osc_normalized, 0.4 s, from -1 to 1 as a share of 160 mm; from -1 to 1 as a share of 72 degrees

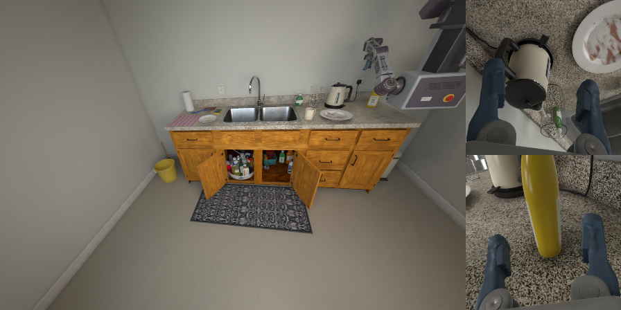R 492 -130 1024, 50 86 -11, 86 -49 13, 72. L 462 156 1292, 1 0 -100, -69 72 0, 72. Base. Camera -1243 1044 1567, 79 18 -58, 16 -98 -9

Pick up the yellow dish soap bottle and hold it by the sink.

[0.006, 0.012, -0.061, 0.049, 0.025, -0.005, -1.00, 0.001, 0.001, -0.007, 0.001, -0.001, -0.050, -1.00, 0.000, 0.000, 0.000]
